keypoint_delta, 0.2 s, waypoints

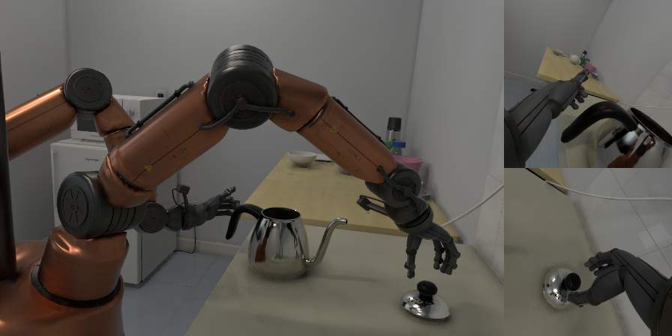R 346 334 716, 7 100 3, 92 -7 38, 56, tips 13 5 104, 18 72 105, 3 75 105, -10 73 102. L -12 319 940, 98 14 -14, -15 7 -99, 0, tips 54 -80 67, 19 -68 89, 4 -71 93, -11 -66 89. Camera 419, 1 21 98, 100 -5 0

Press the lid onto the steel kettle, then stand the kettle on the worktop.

R516533505486495495478506492t500501500m500497500r500499500 L527512470499502500500503500t500499500i500500500m500500500r500500500
